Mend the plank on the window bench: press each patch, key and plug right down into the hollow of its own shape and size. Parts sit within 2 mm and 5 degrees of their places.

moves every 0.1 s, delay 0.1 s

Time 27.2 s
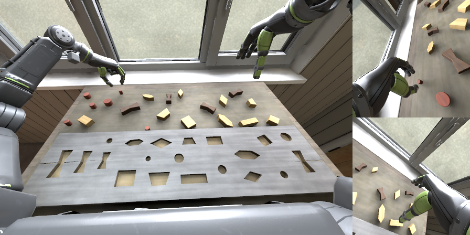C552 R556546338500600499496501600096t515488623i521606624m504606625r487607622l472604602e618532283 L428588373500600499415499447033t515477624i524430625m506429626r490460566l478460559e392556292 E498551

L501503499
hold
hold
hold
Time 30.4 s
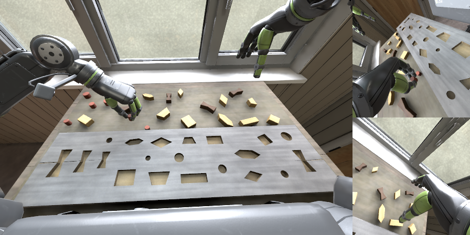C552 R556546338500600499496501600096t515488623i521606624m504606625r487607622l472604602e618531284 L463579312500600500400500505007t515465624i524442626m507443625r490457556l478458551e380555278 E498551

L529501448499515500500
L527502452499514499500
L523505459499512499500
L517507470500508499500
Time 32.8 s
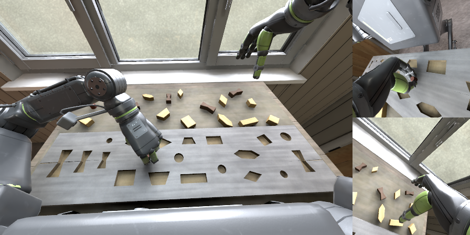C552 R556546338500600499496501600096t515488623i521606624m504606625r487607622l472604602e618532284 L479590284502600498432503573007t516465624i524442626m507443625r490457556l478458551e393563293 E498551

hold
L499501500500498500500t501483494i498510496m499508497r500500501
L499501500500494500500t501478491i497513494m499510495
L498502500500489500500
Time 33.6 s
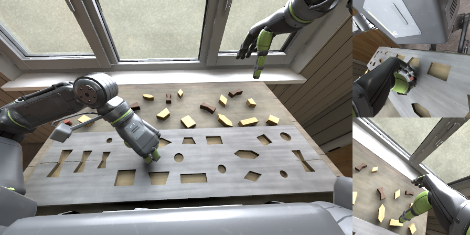C552 R556546338500600499496501600096t515488623i521606624m504606625r487607622l472604602e618532284 L479591284502600499416502555006t515463623i524442625m505443625r490457556l478458551e389563288 E498551

L499503500500487500500
L499503500500492500500
hold
hold
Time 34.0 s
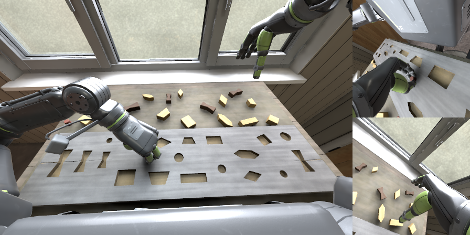C552 R556546338500600499496501600096t515488623i521606624m504606625r487607622l472604602e618532284 L479591284503600500409503541005t513463623i524443625m505443625r490457556l478458551e385561285 E498551

L499501500t504484494i498510496m500509496
L499498500t501495499i499503499m500503499
L499493500t500501500i500499500m500499500
L499487500t499503500i500497500m500497500
L503485498500500499500t500504500i500495500m500495500
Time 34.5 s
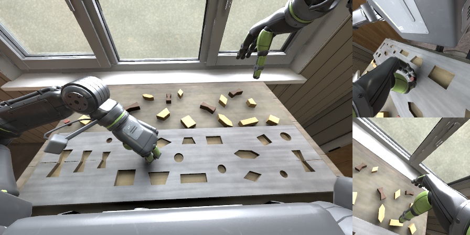C552 R556546338500600499496501600096t515488623i521606624m504606625r487607622l472604602e618532284 L478590284502600499409502541008t514465624i524441625m505441626r490457556l478458551e385561284 E498551

L507489497499500498500t500504500i500496500m500495500r500500501
L510495496498500497500t501503500r500501502l500501504
L511499496498500496500t501502500r500502506l500501503
L507503497i500499500m501500499r500501504l501502506
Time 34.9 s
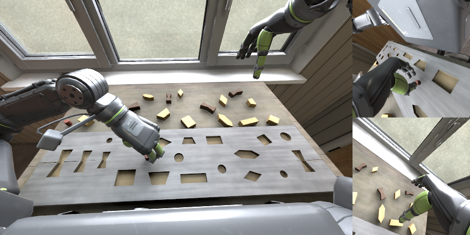C552 R556546338500600499496501600096t515488623i521606624m504606625r487607622l472604602e618532284 L481585283505600498409505541017t514469624i524437625m505436626r490457557l478459552e387560287 E498551

L502505498r500503504l501501504
L499505499t501501501r500502503l500500503
L498506500r500501503l500500502
L498507500t500502501
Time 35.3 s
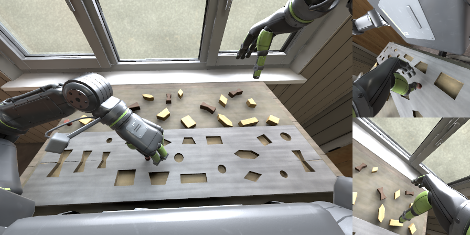C552 R556546338500600499496501600096t515488623i521606624m504606625r487607622l472604602e618532284 L483587283507600497409508541018t515469624i524436625m506436625r490461563l479460558e388561287 E498551

L497508499t500503501
L497511499t500504501r500499501
L497513499t500506501r500499501
L498513499t500508502
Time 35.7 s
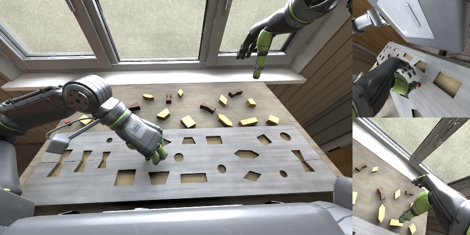C552 R556546338500600499496501600096t515488623i521606624m504606625r487607622l472604602e618532284 L482588283507600498409508540015t515466623i524436625m506436625r490460564l478461559e387562286 E498551

Lt501509503
Lt501511503
Lt501512504
R501500500 L499509499t501521503i500493500m500493500
R506502496 L499496499t501523503r500500501
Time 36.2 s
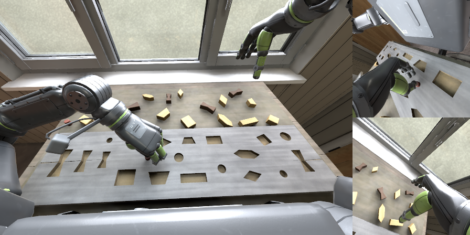C552 R556546338500600499496501600096t515488623i521606624m504606625r487607622l472604602e618532284 L482588283507600498409507540014t515465622i524436625m506436625r490460565l479461559e387562286 E498551

R513504491500501500500 L501482501500499500500t502525503l500500501
R525508483500502500500 L512476512501492502500t501511501e513480515
R537512476500503500500 L524479524502484506500t500495499e523473525
R544515473500504500500 L534487534501478505500t499490499e529477527
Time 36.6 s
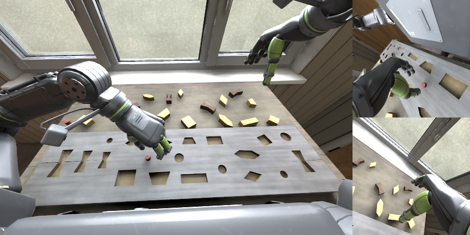C552 R565550333500600499498501600096t515488623i521606624m504606625r487607622l472604602e623535278 L486581287504600499406504533044t516488625i524429625m506429625r490460566l478461560e390558289 E498551

R546516472500504500500 L538494540500474502500t499491499e531484524
R545515471500503500500 L539498544501472500500e531484521
R544516471500503500500 L540500545501471500500
R544515471500504500500 L540500545501471500500
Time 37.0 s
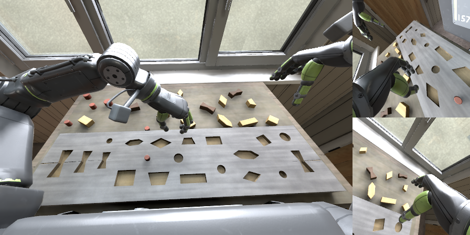C552 R584557321500600500504500600096t515488623i521606624m504606625r487607622l472604602e633545256 L502579305499600499400499494034t515478624i524429625m506429625r490460566l478461560e403549300 E498551

R544515471500504499500 L540499545501471499500
R543515472500503499500 L540500545501471499500
R541515473500503500500e494522452 L540500545502471499500
R535512477500503500500e493521461 L539502544502472500500
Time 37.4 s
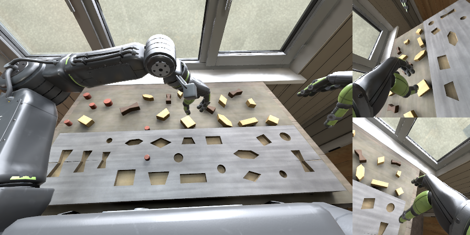C552 R604564308500600500509500600096t515488623i521606624m504606625r487607622l472604602e634555232 L520580325500600499412499452034t515478624i524429625m506429625r490460566l478461560e420543309 E498551

R527509482500503500500 L536504541501474500500
R518506488 L530510535501478499500
R511503493 L523515528501482499500
R504501497 L513517517501489499500
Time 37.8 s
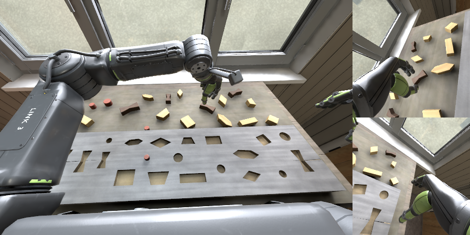C552 R615568301499600500512500599096t515488623i521606624m504606625r487607622l472604602e631562219 L535583341500600499435499424034t515478624i524429625m506429625r490460566l478461560e440541313 E498551

L505516507501495499500
L500512502
L499507500
hold
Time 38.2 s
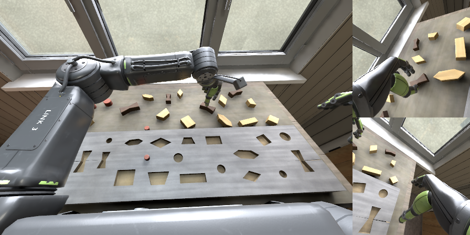C552 R615569301500600500512500599096t515488623i521606624m504606625r487607622l472604602e631563217 L538589345500600500440500420034t515478624i524429625m506429625r490460566l478461560e446544313 E498551

hold
L499500500
hold
hold
hold
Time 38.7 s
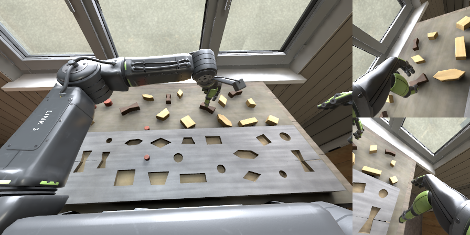C552 R615569301500600500512500599096t515488623i521606624m504606625r487607622l472604602e631563217 L538590345500600500440500420034t515478624i524429625m506429625r490460566l478461560e446545313 E498551

R499498500
R498497500 L498499500
hold
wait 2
L499505500t500496500i500505500m500504500e502499500
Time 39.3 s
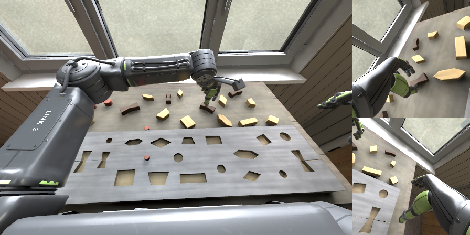C552 R615568301500600500512500599096t515488623i521606624m504606625r487607622l472604602e631562218 L537590345500600500440500420034t515478624i524429625m506429625r490460566l478461560e445545313 E498551

L499512501
L499515501t500496500i500505500m500504500
L499515500t500496500i500505500m500504500
L499512500t500496500i500505500m500504500
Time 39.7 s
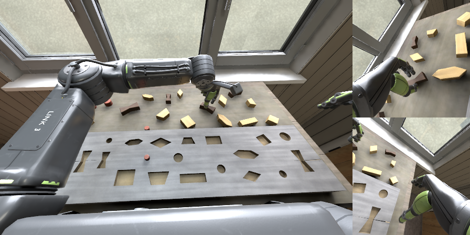C552 R615568301500600500512500599096t515488623i521606624m504606625r487607622l472604602e631562218 L537594345500600500440500420027t515475624i524433625m506433625r490460566l478461560e445546313 E498551

L499509500t500496500i500505500m500504500
Lt500496500i500505500m500504500
Lt500496500i500505500m500504500
Lt500496500i500505500m500504500
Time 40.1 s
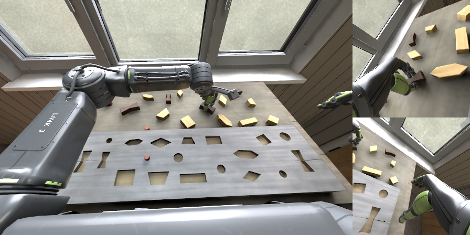C552 R615568301500600500512500599096t515488623i521606624m504606625r487607622l472604602e631562218 L537599345500600500440500420016t515470624i524440625m506438625r490460566l478461560e445549313 E498551

Lt500499500i500501500m500500501
Lt501490497i499505498m500503498r500500499l501500499
L499494499t502480493i498509496m499508496r500500497l501500497
L499487499t503474490i497513495m499512494
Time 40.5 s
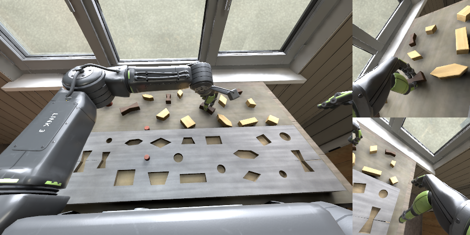C552 R615568301500600500512500599096t515488623i521606624m504606625r487607622l472604602e631562218 L537599345500600500440500420014t515470625i524442626m506439626r490460566l478461560e445549314 E498551

L499476500r500500497l501500497
L496468498i497514495m499512495r500500497l500500498
L486465492500503501500l500500498
L473468485500506501500t502475490r500500497l500500498e473481496
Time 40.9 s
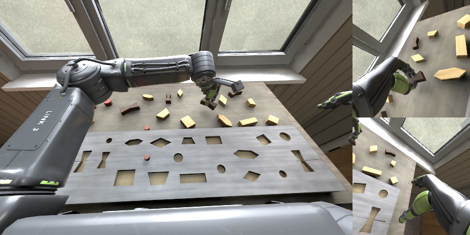C552 R615568301500600500512500599096t515488623i521606624m504606625r487607622l472604602e631562218 L537589345501600500440500420011t515467624i524442626m506441625r490460562l479461556e445544313 E498551

L461478478500509500500e458488494
L453488473499511500500r500500497l500499498e449497491
L449496471499512500500e445503487
L448499470499513500500
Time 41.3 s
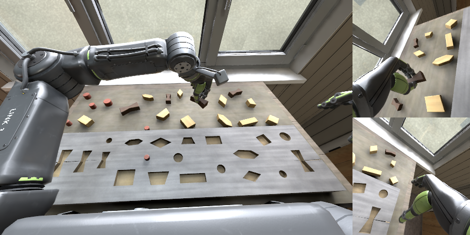C552 R615568301499600500512500599096t515488623i521606624m504606625r487607622l472604602e631562218 L521579336500600500431500428010t515467624i523442626m505441625r491460559l479460554e427539310 E498551

L447501469499513500500r499499498l500499498
L447501469499512501500
L447501469499512501500
L447501469499513500500r500498499l500499499
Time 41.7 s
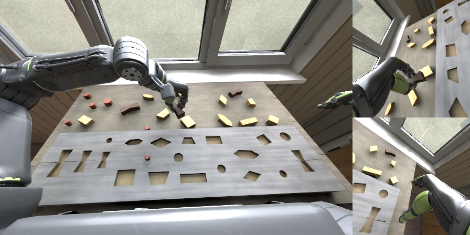C552 R615568301499600500512500599096t515488623i521606624m504606625r487607622l472604602e631562218 L499579323500600501419500442010t515467624i523442626m505441625r490459557l478459552e403543300 E498551

L446501469499513500500
L447501470499513501500e455507450
L447501470499513501500
L447501470499513500500
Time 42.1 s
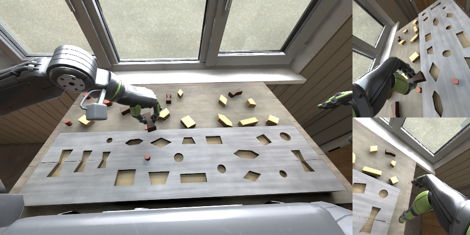C552 R616568301499600500512500599096t515488623i521606624m504606625r487607622l472604602e631562218 L476580310500600501409500458010t515467624i523442626m505441625r490457556l478458551e382548281 E498551

L447502470499513500500
L447501470499513500500
L447501470499512500500
L449502472499512501500
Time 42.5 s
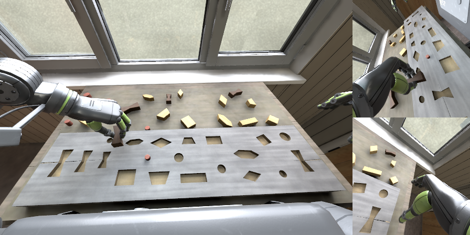C552 R616569301499600500512500599096t515488623i521606624m504606625r487607622l472604602e631563218 L453580296500600501403500476010t515467624i523442626m505441625r490457556l478458551e369551252 E498551

L454504475499511501500
L461506479498510500500
L472509485498507500500e502501469
L482511491499504500500e502502480
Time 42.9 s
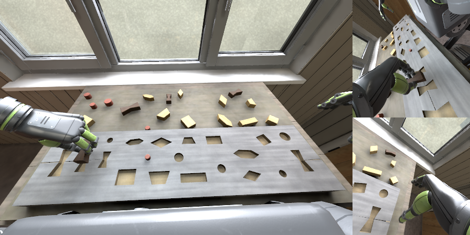C552 R616568301499600500512500599096t515488623i521606624m504606625r487607622l472604602e631563218 L433582285500600501400500492010t515467624i523442626m505441625r490457556l478458551e367551227 E498551

L491509497500502500500
L497506500
L500504501
hold
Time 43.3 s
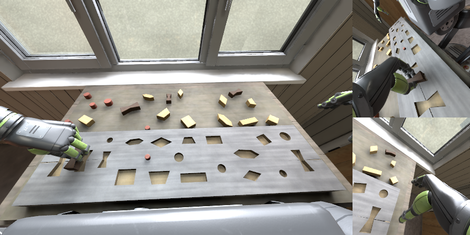C552 R616568301500600500512500599096t515488623i521606624m504606625r487607622l472604602e632562218 L429585282500600501400501496010t515467624i523442626m505441625r490457556l478458551e368551221 E498551

hold
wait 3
L500500502
hold
hold
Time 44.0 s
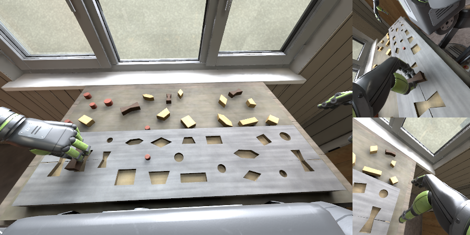C552 R616568301500600500512500599096t515488623i521606624m504606625r487607622l472604602e632562218 L429586282500600501400500496010t515467624i523442626m505441625r490457556l478458551e368551222 E498551

hold
L500503501500496498500
L500506501500493496500
L500507501500495497500
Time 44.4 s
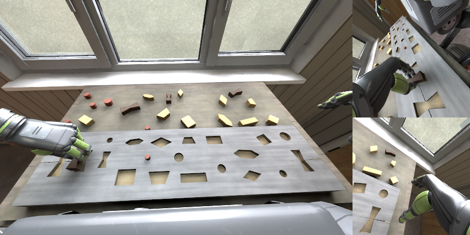C552 R616568301500600500512500599096t515488623i521606624m504606625r487607622l472604602e632562218 L429587283502600501400502492010t515467624i523442626m505441625r490457556l478458551e368551221 E498551

L500506501
L500506501t501476490m500512494
L500506501
L500507501
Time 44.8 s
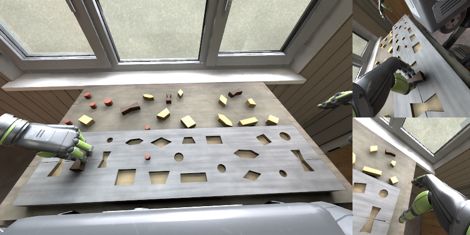C552 R616568301500600500512500599096t515488623i521606624m504606625r487607622l472604602e631562218 L429589283504600501401504489010t514467624i523443626m506441625r490457556l478458551e368550218 E498551

L500508501
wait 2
Lt502481494i498510496m500509496
L499502501t501494499i500503499m500503499
L499501501t500501500i500499500m500499500
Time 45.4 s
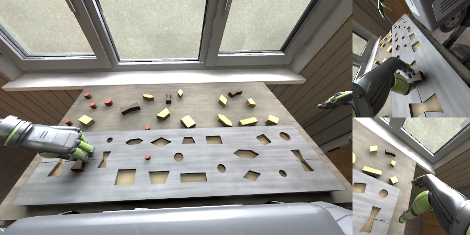C552 R616568301500600500512500599096t515488623i521606624m504606625r487607622l472604602e631562218 L429591283504600501401504489011t514467624i523443625m506440625r490457556l478458551e368550218 E498551

L499499500t500503500i500497500m500497500
L499493500t500504500i500496500m500496500
L499486501i500497500
L497486501499500502500t500501500
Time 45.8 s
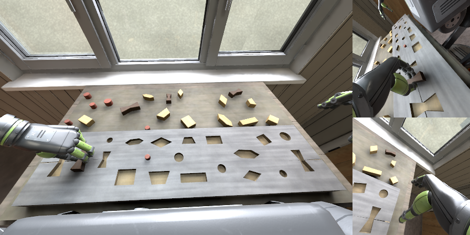C552 R616568301500600500512500599096t515488623i521606624m504606625r487607622l472604602e632562218 L429589283504600501401504489018t514471624i523439626m506437626r490457556l478458551e369550218 E498551

L494490500499500504500i500497500r500500503l500502503
L491495500498500506500r500501504l500501503
L489499500497500508500t501500501r500502507l501502506
L492504500r500501504l501501503
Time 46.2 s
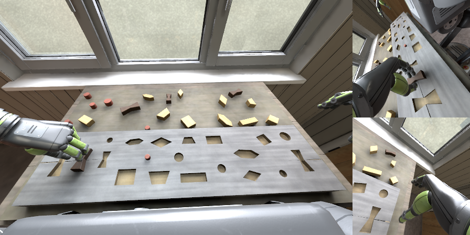C552 R616568301500600500512500599096t515488623i521606624m504606625r487607622l472604602e632562218 L426585282497600499401497489021t514471624i523436626m506436626r490458559l478459553e368550220 E498551

L497508501r500500504
L500510501t500499500r500500502l500500502
L501512500r500500502
L500514500i501496501r500500502
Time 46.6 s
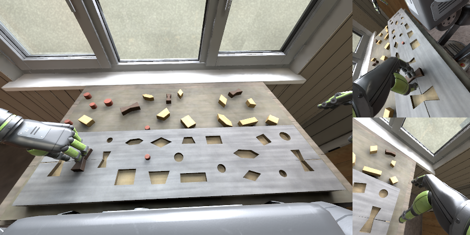C552 R616568301500600500512500599096t515488623i521606624m504606625r487607622l472604602e631562218 L425588282494600498401494489018t515471625i523440624m506437625r490459564l478460557e368550220 E498551

L499515501i501493502l500500501
L497513501i501492502m500495502r500501501
L496513501i502489504m501493503l501500501
Li502488504m501492504
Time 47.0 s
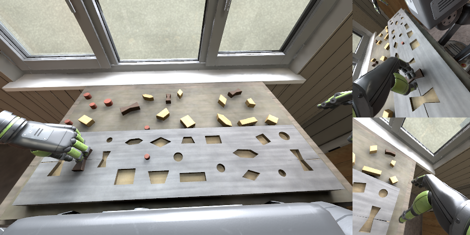C552 R615568301499600500512500599096t515488623i521606624m504606625r487607622l472604602e631562219 L425589283495600498401495489015t515471625i523442622m506440622r490460566l478460558e367550220 E498551

Li502487505m501491505
L497510501t500506500i502480505m501484505l500501501
L497497501t500509500i502474504m501479504
L496483503499501501500i501472503m500478504
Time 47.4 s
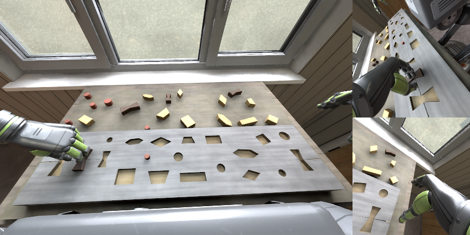C552 R615568301500600500512500599096t515488623i521606624m504606625r487607622l472604602e631562219 L424588283495600498401495489021t515473625i523438624m506436624r490460566l479461559e368550220 E498551

L488477513501506498500m500485501
L477479525502511496500i499505499m499503499
L468488536501514496500i499512499m500509498
L463495543500516498500i500511499
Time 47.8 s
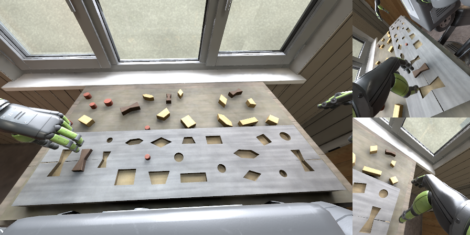C552 R616568301500600500512500599096t515488623i521606624m504606625r487607622l472604602e631562218 L418580290499600500400499501045t515480625i524419626m506420627r490460566l479461560e367551226 E498551

L460500546500518500500i500505499
L460501547500518500500i500502500m500502500
Re500501500 L462503545500518501500i500501500e509501552
L464505542500517501500e513499550
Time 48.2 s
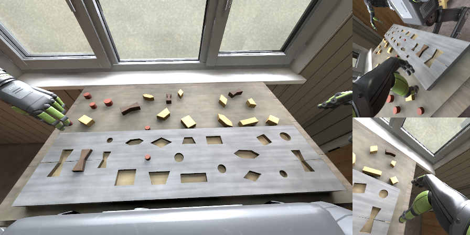C552 R616568301500600500512500599096t515488623i521606624m504606625r487607622l472604602e632562218 L401580309501600500404501527038t515480625i524427625m507427625r490460566l479461560e368553247 E498551

Re500499500 L470510536500514501500e513495541
Re500499499 L477516528500511501500e512489530
L485516517501507501500e507492517
Re500501501 L492515508501503501500e503499506
